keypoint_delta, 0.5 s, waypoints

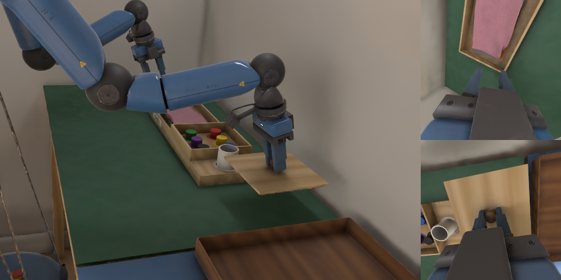R 199 457 973, 25 96 10, 40 -1 -92, 25. L -134 451 1539, 32 94 12, -81 34 -48, 40. Base. Camera 563, 4 39 92, 99 -11 0

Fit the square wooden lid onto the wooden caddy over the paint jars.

R403487668504499492496499503 L500500500 B500500500
